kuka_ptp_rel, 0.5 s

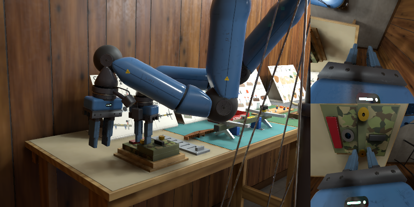R joints -55 30 63 0 -94 -47, 388 221 903, 0 0 -100, -98 -20 0, 29. L joints 50 -6 123 0 -111 -50, 288 462 964, 7 8 -99, 0 100 8, 30. Torso joints 774. Base. Camera -431 922 1226, 72 -67 -18, -67 -74 2

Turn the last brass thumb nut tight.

R: PTP_REL {A1 -0.12, A2 -0.07, A3 0.14, A4 -0.37, A5 0.01, A6 -64.21}
